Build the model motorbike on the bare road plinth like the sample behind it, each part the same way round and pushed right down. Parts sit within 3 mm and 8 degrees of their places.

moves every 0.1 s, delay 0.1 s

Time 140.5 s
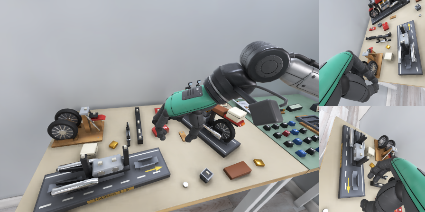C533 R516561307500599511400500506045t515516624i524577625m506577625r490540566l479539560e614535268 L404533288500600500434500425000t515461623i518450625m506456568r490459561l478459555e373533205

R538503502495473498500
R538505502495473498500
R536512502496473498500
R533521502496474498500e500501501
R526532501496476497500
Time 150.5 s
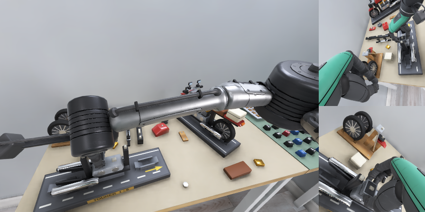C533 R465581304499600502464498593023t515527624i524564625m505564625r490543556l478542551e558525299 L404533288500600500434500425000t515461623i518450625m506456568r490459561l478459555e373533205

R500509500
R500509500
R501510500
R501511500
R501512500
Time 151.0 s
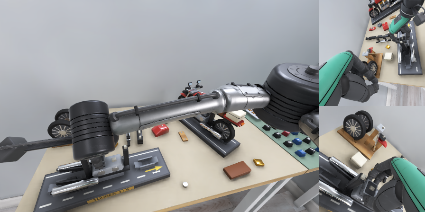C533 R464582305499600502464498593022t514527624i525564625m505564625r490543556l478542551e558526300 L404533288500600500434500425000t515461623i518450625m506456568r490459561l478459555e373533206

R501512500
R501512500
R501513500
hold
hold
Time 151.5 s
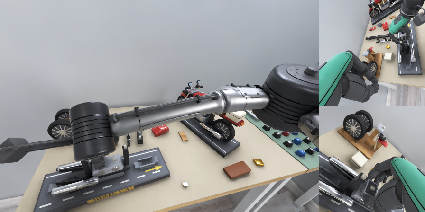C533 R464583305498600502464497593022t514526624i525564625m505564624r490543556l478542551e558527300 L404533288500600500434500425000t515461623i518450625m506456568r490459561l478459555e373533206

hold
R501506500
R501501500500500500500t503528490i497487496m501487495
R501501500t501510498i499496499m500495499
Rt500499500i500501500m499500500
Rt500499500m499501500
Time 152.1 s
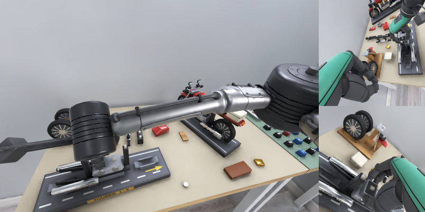C533 R465582304498600502464497593025t515525624i524565625m505565625r490543556l478542551e558526299 L404532288500600500434500425000t515461623i518450625m506456568r490459561l478459555e373533205

Rt500499500i500501500m500502500
Rt500498500i500502500
Rt500495500i500506500m500505500r500499501l500499501
Ri500507500m501506500r500499502
Rt500497500r500498506l500499504
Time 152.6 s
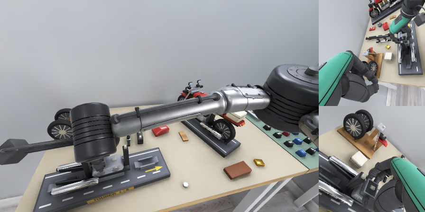C533 R465583304498600502464497593035t514520624i525571625m505570625r490542557l478541551e558527299 L404532288500600500434500425000t515461623i518450625m506456568r490459561l478459555e373533205

R500499500t501500500i499502500m501503500r500499504
R500497500t501499500i499502500m501503500r500499506l501499506
R500489500t500498500i499503500m501504500r500499505
R500480502500501500500t500498500l501499504
R499477511500507500500
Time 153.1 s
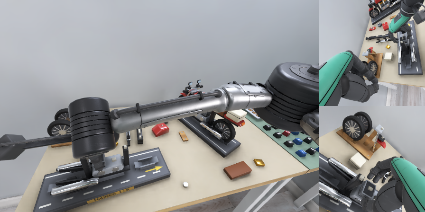C533 R465577305498600502466497594043t515518624i523576625m506576625r490540565l479539559e558525299 L404533288500600500434500425000t515461623i518450625m506456568r490459561l478459555e373533205

R499480523500515500500r500500501
R498489532500521500500e483493499
R498497537500524499500e479495499
R498502539501526499500e475500499
R498506538501527499500e473504499
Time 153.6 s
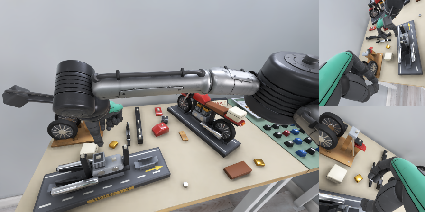C533 R464573322500600503502497600043t515518624i523576625m506576625r490540566l479539559e549522298 L404533288500600500434500425000t515461623i518450625m506456568r490459561l478459555e373532205

R498516534501526500500e472509499
R498526530501523500500
R499533521501516500500
R500537512500509499500
R501533505
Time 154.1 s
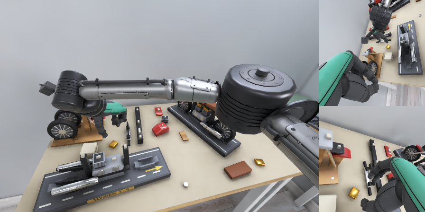C533 R463588335502600502538497593044t515518624i523576625m506576625r490540566l479539559e537530298 L405532288500600500434500425000t515461623i518450625m506456568r490459561l478459555e373532205

R500525501501501500500
R500513500
R500504499
hold
hold
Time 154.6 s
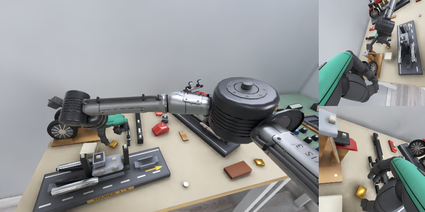C533 R463594335502600503538496592044t515518624i523576625m506576625r490540566l479539559e537534298 L405532288500600500434500425000t515461623i518450625m506456568r490459561l478459555e373532205

R500509500e499500499
R500518500
R499520500
R500517499
R500510499
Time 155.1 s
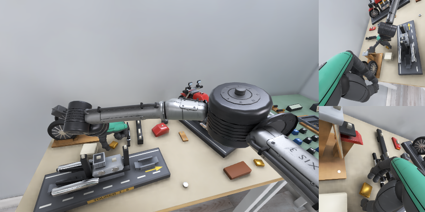C533 R463602336502600503538496592044t515518624i523576625m506576625r490540566l479539559e535537298 L404533288500600500434500425000t515461623i518450625m506456568r490459561l478459555e373533205

R500503500
hold
Rt500503500i500498500m500497500
Rt500505500i500496500m500495500
Rm500495500
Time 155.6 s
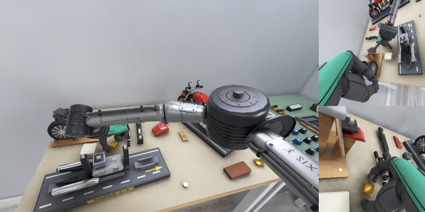C533 R463602336502600503538497593041t514518624i523574625m506574625r490540566l479539559e535538298 L404533288500600500434500425000t515461623i518450625m506456568r490459561l478459555e373533205

Ri500496500m500495500
Rt501504500i500496500m500495500
Rt501504500m500495500
Rt500505500i500496500m500495500
Rt500505500i500496500m500495500
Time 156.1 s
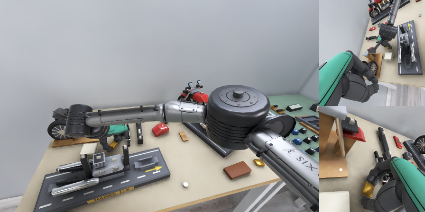C533 R463602336502600503538497593029t515522625i523568625m506565625r490540566l479539559e535538298 L404533288500600500434500425000t515461623i518450625m506456568r490459561l478459555e373533205

Rt500505500m500495500
R501501500500500500500t500506500i500496500m500495500
Rt500501500m500500499
Ri500496500m500501499
Rt500507499i500499500m500496499
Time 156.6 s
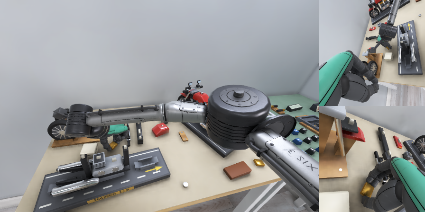C533 R463602336501600503538497593026t515523625i524564625m507564625r490540566l479539559e536538298 L404533288500600500434500425000t515461623i518450625m506456568r490459561l478459555e373533205

R500501500t501514497i500497499m500493498r500500498l500500498
Rt502521495i499494498m499490497r500500497
Rt502521494i499493497l501500497
Rr500500497
Rm500490496r500500497l501501497
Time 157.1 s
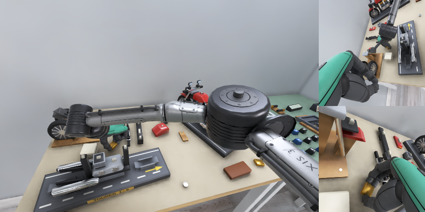C533 R463602336502600503538497593023t515525624i524564625m506563626r490540563l479539556e536538298 L404533288500600500434500425000t515461623i518450625m506456568r490459561l478459555e373533205

R500500500t501519495i499492498r500500497
R500495500r500500497l500500498
R500488500r500500497l500500498
R500482500
R501481500
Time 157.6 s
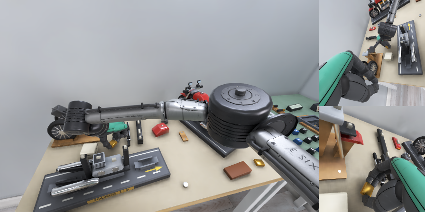C533 R463598336502600503538497593023t515525625i524564625m507563626r491540558l479540553e536536298 L404533288500600500434500425000t515461623i518450625m506456568r490459561l478459555e373533205

R501488500r499501498l500501499
R500496500
hold
Rr500502499l500501499
R500498499
R501489499
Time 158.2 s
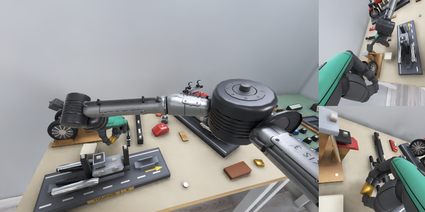C533 R463595336502600503538497593023t515525625i524564625m507563626r490542556l478541551e536534298 L404533288500600500434500425000t515461623i518450625m506456568r490459561l478459555e373533205

R501477500e502487500
R500463498500499500500e503480499
R500455494500497500500e506477498
R501457487500488500500
R501465479500479500500
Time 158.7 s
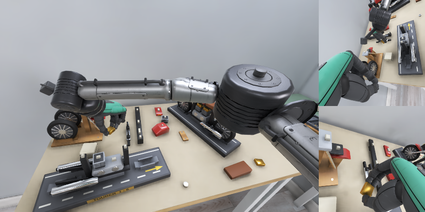C533 R463578334501600503534496594023t515525625i524564625m507563626r490543556l478542551e540525297 L404533288500600500434500425000t515461623i518450625m506456568r490459561l478459555e373532205

R502476472500474500500
R502485468500472500500
R502494465499472501500e529496501
R502498465499473501500e527498500
R502500466499475500500m499489495e522502500
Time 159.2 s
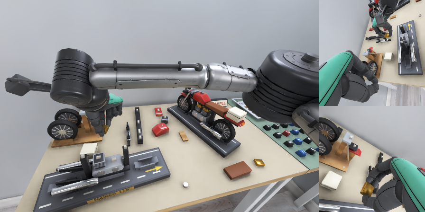C533 R464569317499600504485496599023t515525625i524564625m507563626r490543556l478542551e555521298 L404532288500600500434500425000t515461623i518450625m506456568r490459561l478459555e373532205

R502501469499479500500e518503500
R502506475499486500500e511503500
R500507483500491500500
R500505491
R500502497499499500500
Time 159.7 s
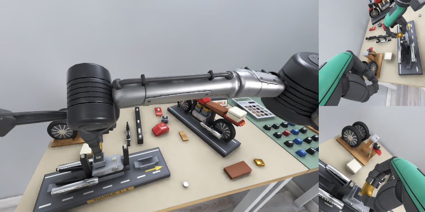C533 R464571304499600503457497590023t515525625i524564625m507562625r490543556l478542551e560522298 L404532288500600500434500425000t515461623i518450625m506456568r490459561l478459555e373532205

hold
hold
R501500500
R501502500
R500504500
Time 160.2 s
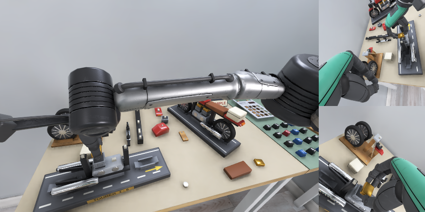C533 R465572304499600502457497590023t515525625i524564625m507562625r490543556l478542551e561523298 L404533288500600500434500425000t515461623i518450625m506456568r490459561l478459555e373533205

R500504501
R500504501
R501505500
R500505500
R500504500
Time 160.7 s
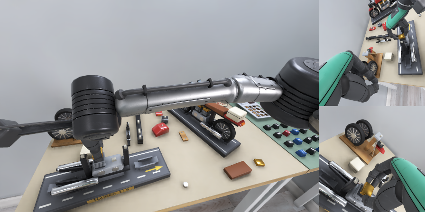C533 R465575305499600502457497590023t515525625i524564625m507562625r490543556l478542551e561524298 L404532288500600500434500425000t515461623i518450625m506456568r490459561l478459555e373533205

R500503500
R500503500
R500502500
R500501499
hold
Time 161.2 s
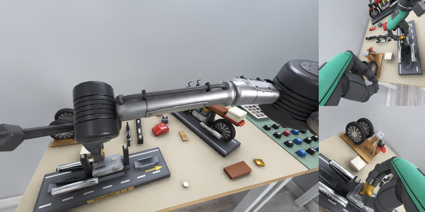C533 R465576304499600502457497590023t515525625i524564625m507562625r490543556l478542551e560525298 L404533288500600500434500425000t515461623i518450625m506456568r490459561l478459555e373533205

hold
R500502500t502526492i498489497m499485493
R500504500t502529490i498488496m499484492
R500505500
R500506500t502530490
R500506500
R501506500
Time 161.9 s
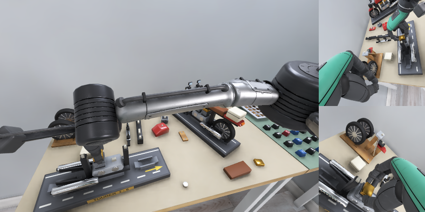C533 R464577305498600503457497590022t515525625i523563624m507561624r490543556l478542551e560525299 L404533288500600500434500425000t515461623i518450625m506456568r490459561l478459555e373533205

R501507500
hold
R500507500
hold
hold
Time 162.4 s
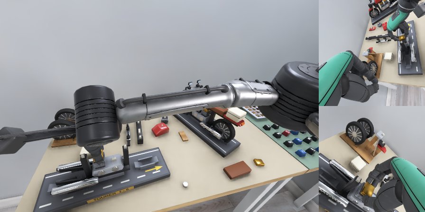C533 R464577305498600503457497590022t515525625i523563624m507561624r490543556l478542551e560525299 L404533288500600500434500425000t515461623i518450625m506456568r490459561l478459555e373533205

R501507500
hold
hold
R500504500t503528491i499490498m499486494
R500501500500500500500t502521494i499493498m499489496
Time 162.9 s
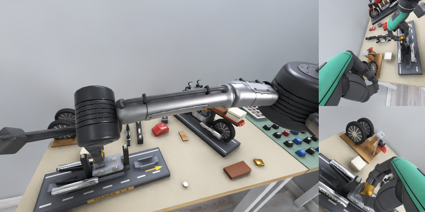C533 R464577305498600503457497590022t515525625i523563625m507562624r490543556l478542551e560525299 L404533288500600500434500425000t515461623i518450625m506456568r490459561l478459555e373533205

Rt500507499i500497500m499496499
Rt500499500i500500499m500500499
Rt500499500i500501500m500501500
Rt500499500i500502500m500502500
R500501499t500498500i500502500m500502500
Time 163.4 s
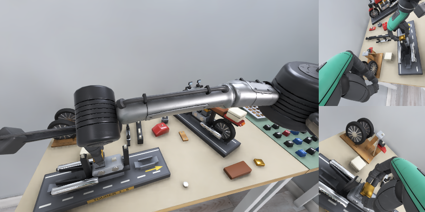C533 R464577305498600503457497590027t515522625i523565625m507564625r490543556l478542551e561525299 L404532288500600500434500425000t515461623i518450625m506456568r490459561l478459555e373532205

Rt500496500i500506500m500507500r500499501l500499501
Rt500495499i500509500m500509500r500497503l501498503
Rt500498499i500507500m500508500r500498506l501498505
Rr500499504
R500498500r500500503
